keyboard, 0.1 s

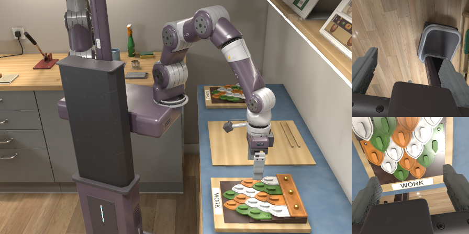R 227 676 924, 0 100 0, -3 0 -100, 94. L -439 586 1733, 0 100 0, 92 0 -39, 94. Base. Camera 849, -1 47 88, 100 3 0

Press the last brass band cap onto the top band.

R> a20 r8 w9
